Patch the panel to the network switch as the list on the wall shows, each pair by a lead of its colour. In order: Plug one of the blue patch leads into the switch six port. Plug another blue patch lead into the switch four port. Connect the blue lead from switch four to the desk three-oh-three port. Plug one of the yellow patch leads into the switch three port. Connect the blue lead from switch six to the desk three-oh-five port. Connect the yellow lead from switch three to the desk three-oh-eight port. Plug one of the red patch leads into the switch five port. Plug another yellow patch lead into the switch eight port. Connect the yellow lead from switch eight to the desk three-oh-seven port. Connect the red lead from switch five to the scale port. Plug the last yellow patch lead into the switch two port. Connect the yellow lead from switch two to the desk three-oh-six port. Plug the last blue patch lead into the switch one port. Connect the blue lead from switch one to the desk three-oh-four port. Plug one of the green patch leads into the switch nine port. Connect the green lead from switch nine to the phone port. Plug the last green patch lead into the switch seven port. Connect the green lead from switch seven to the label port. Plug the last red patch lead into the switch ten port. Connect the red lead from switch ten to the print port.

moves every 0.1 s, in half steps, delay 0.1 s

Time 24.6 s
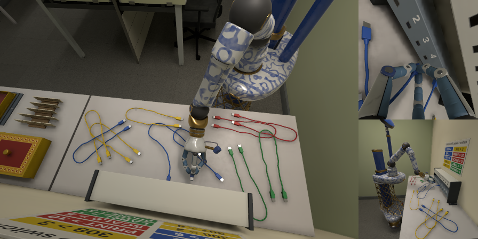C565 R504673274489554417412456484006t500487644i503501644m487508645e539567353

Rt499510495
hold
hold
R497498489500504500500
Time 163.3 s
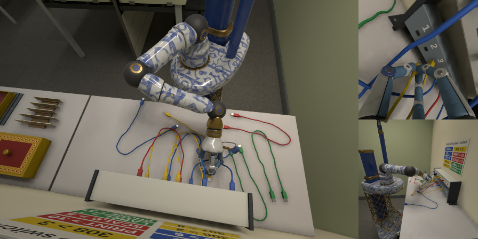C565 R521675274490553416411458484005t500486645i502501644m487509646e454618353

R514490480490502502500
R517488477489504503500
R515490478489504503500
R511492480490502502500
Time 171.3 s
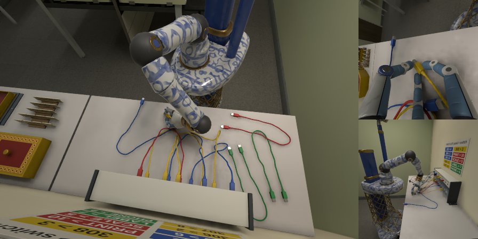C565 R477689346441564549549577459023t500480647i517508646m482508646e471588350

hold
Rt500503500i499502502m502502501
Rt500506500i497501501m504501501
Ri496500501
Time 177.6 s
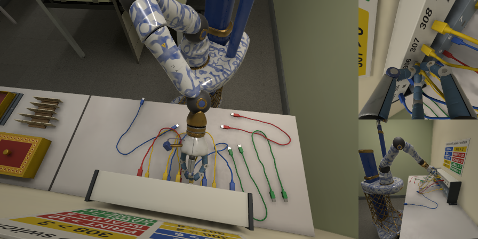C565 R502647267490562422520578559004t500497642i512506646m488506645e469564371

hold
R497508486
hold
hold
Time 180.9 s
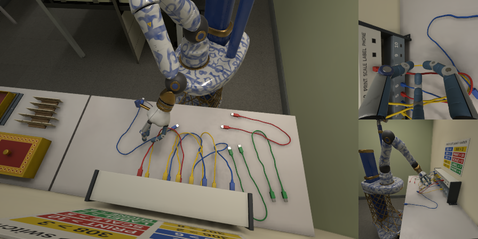C565 R456660309449574455557567547023t500481647i517510647m483510646e464556388

R451568514506522497500e455552466
R469570503506518497500e461558457
R483556498504514498500
R491538495501508499500
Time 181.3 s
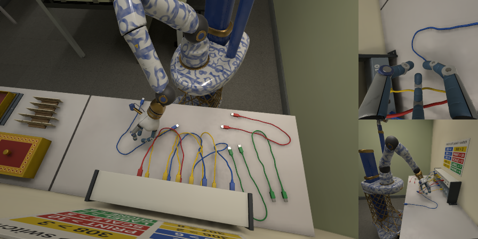C565 R446674312445577466565564540023t500481647i517510647m483510646e457565382

R497518497
hold
hold
hold
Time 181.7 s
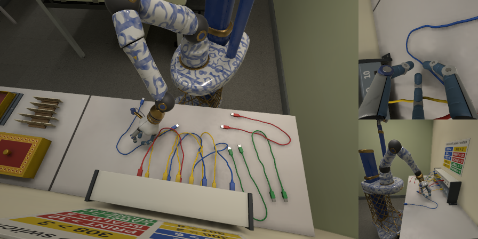C565 R445679311445577469567564538023t500481647i517510647m483510646e455570379

hold
R496518490
R491536483
R493538485
R494530492
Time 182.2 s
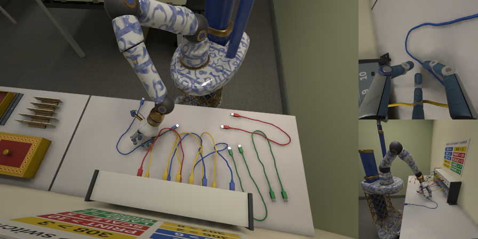C565 R444683309445577469567564538023t500481647i517510647m483510646e454573376

R496524496
R497522497
R499512499
Rm499502501
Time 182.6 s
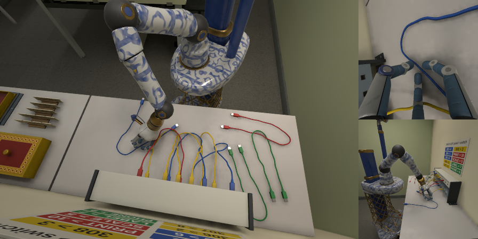C565 R443689308445577468567564538021t500481647i517508646m484508645e452578373

Rt500505500i496501501m503501501
hold
Rt500505500i496501501m503501501
Rt500505500i496500501m503501501
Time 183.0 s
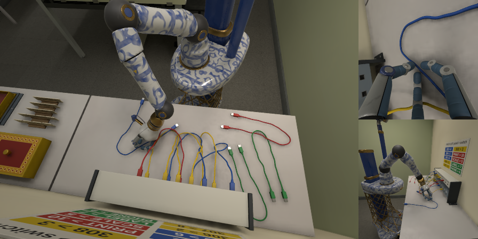C565 R443689308445577468567564538015t500484647i514505646m486506645e452578373

Rt500505500i496500501m503501501
Rt500505500i496500501m503501501
Rt500505500i496500501m503500501
Rt500505500i496500501m503500501
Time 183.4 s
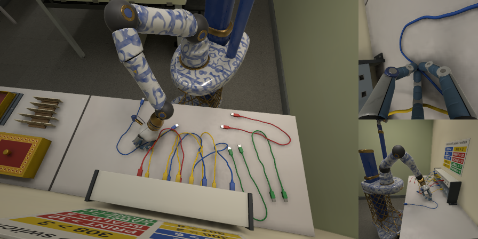C565 R443689308445577468567564538005t500490647i510503646m489504646e452578373

Rt500506500i495499500m504500501
Rt500507499i495499500m504500501
Rt500508498i494498499m505499500
Rt500507498i493498499m506498500
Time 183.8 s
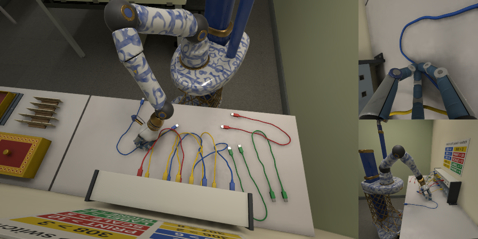C565 R443689308445577468567564538000t500493649i507502648m492503647e452578373

R497500500m506498499
R494494500m507497499e496498507
R493484502t500510495i492496495m507497496e499492513
R492472503t500513494i487493492m512494493e505480515
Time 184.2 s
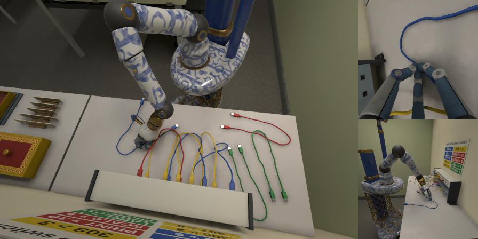C565 R442688308445577468567564538000t500493650i506504649m493504649e452577375

R492474503t500517491i482490488m517491489e506480514
Rt500518490i481489487m518490488
hold
Rt500501498i498498498m503498498
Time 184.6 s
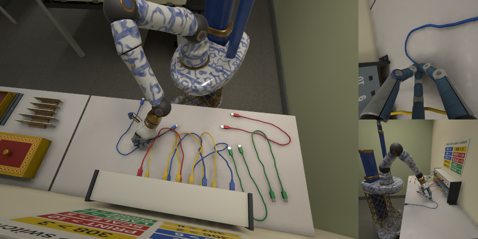C565 R441684308445577468567564538000t500495649i506504649m494504648e452575377

Rt500500498m502499498
Ri498499498
Rt500503498i496498498m504498498
Rt500505497i494497497m506497497
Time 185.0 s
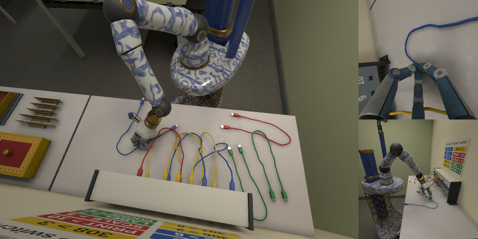C565 R441684308445577468567564538000t500493648i507504648m493504648e452575377

Ri494497496
hold
Rt500505497i493497496m507496496
hold
R501502499t500500498i498499498m502499498
R503506500t500492499i506504499m494504499
R504512498t500487499i511507499m489507499
R506514497
R506516497
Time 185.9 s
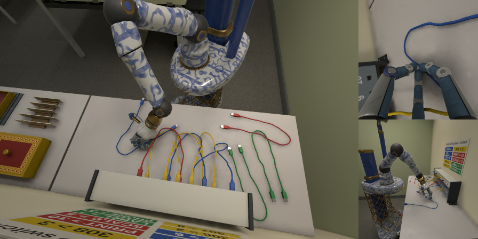C565 R442686308445577468567564538015t500484646i513508646m487508646e452576375

R506516497
R504514498i501500500
R504510498m499500500
Rt500501500m499501501
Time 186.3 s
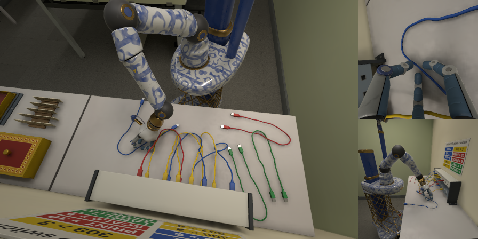C565 R443689308444577468567564538023t500480646i517508646m484509646e452578374

R501506499m498503502
R500504500500500500500t500502500i498503501m500502502
Rt500504501i496502502m502501502
Ri496502501
Rt500505500i496501501m503500501
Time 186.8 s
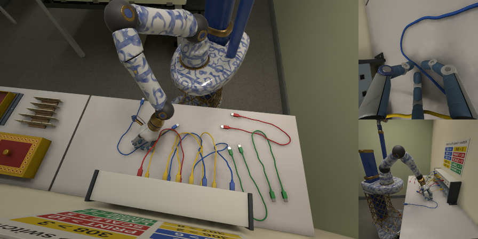C565 R443689308444577468567564538017t500483647i515506646m486506646e452579373

Rt500506500i495500501m504500501
Rt500506500m504500501
Rt500505500i496500501m504500501
Rt500506499i495500500m505500500
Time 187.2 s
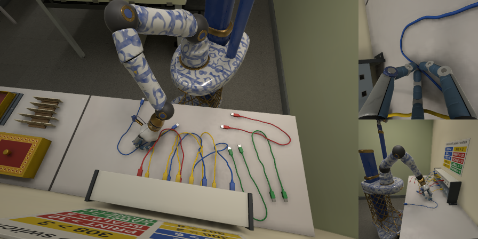C565 R443689308444577468567564538007t500489647i511504646m489504646e452579373

Rt500506499i495500500m505499500
Rt500505500i495499500m505499500
Rt500506500i495499500m505499500
Rt500507499i494498500m506498500
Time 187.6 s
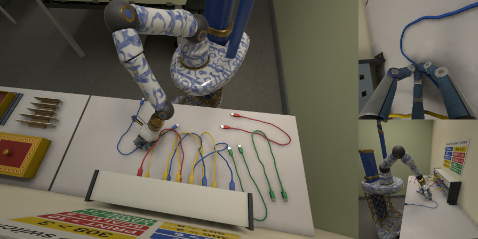C565 R443689308444577468567564538000t500492648i508503647m493503647e452579373

Rt500508498i493498499m507498499
Rt500507496i494498497m506498497
Rt500512494i488495494m511495494
Rt500517492i483492490m516492490
Rt500518491i481491488m519491488
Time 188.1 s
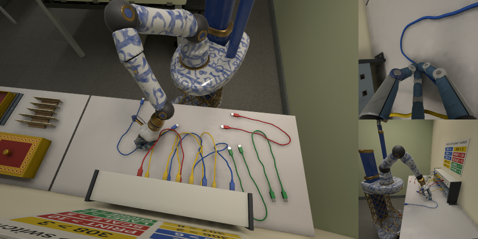C565 R443689308444577468567564538000t500493649i507502648m493502648e452579373

hold
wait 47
R497498500
R494488500
R492478503
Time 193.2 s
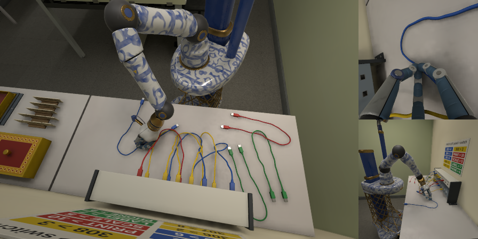C565 R443688307444577468567564538000t500494649i506503649m494503648e452578374

R492472503
R494480500
hold
hold
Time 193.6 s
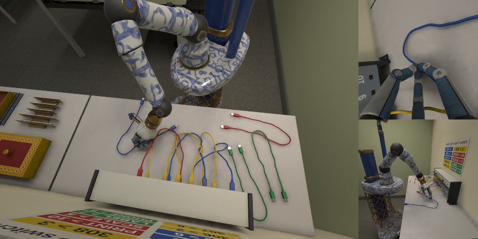C565 R442684308445577468567564538000t500494649i506503649m494503648e453574376

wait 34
R499496501
R494480503e500488514
R489462503e505476524
R482450505500502500500
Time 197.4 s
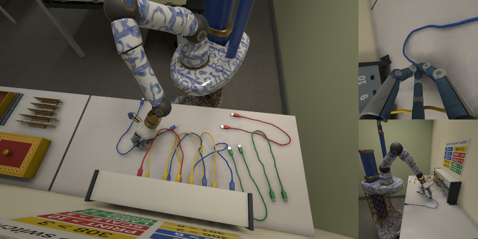C565 R441682308444577469567564538000t500494649i506503649m494503648e453573377

R473446508500506500500
R461454509499514501500
R449466512499524501500
R439478514500532503500e496500504
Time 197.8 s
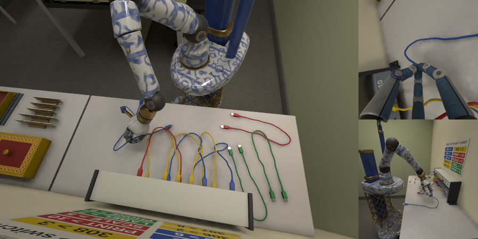C565 R435672310443577471569564534000t500494649i506503649m494503648e456566383

R434486517500536503500e490512496
R431490517499538504500e489516492
R431492517499538504500
R431494517502538504500
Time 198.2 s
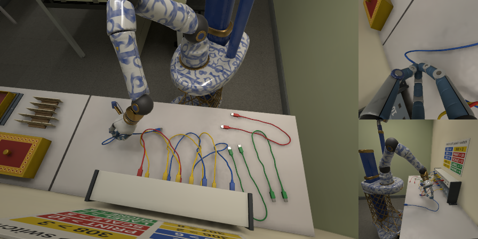C565 R420668314436575487574566515000t500494649i506503649m494503648e455567383

R431492517502538504500
R431492517499536504500
R431492517499536504500e483532486
R434502517502536504500e480542481
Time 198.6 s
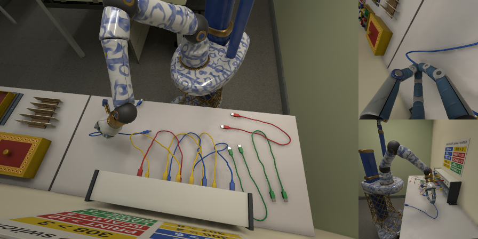C565 R403666319433574509573568491000t500494649i506503649m494504648e451574379

R439516514502532504500
R458532509500522503500
R473544508500512503500
R485550505
